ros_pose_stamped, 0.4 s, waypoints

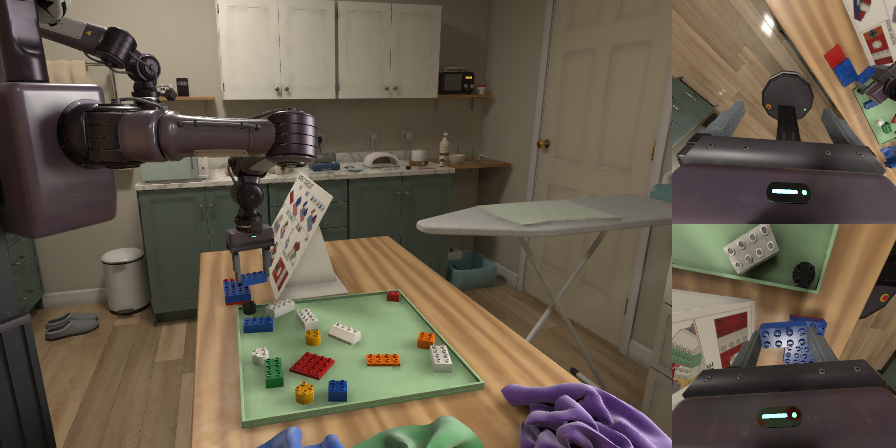R 386 -238 71, 0 -1 -100, -84 54 0, 63. L 370 66 370, 0 0 -100, 0 -100 0, 110. Base. Camera -440 -956 497, 84 48 -27, 49 -87 -1
right_pose: {position: {x: 0.3857, y: -0.2381, z: 0.0707}, orientation: {x: 0.482, y: -0.876, z: 0.002, w: 0.002}}
right_gripper: {position: 0.0625}
left_pose: {position: {x: 0.3701, y: 0.0659, z: 0.3696}, orientation: {x: -1.000, y: 0.000, z: 0.001, w: 0.001}}
left_gripper: {position: 0.1100}
base: {forward: 0.0000, left: 0.0000, turn_left: 0.000}

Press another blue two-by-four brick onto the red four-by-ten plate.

right_pose: {position: {x: 0.4210, y: -0.1524, z: 0.0700}, orientation: {x: 0.404, y: -0.915, z: 0.000, w: 0.000}}
right_gripper: {position: 0.0545}
left_pose: {position: {x: 0.3701, y: 0.0662, z: 0.3695}, orientation: {x: -1.000, y: 0.000, z: 0.000, w: 0.000}}
base: {forward: -0.0001, left: 0.0000, turn_left: 0.000}
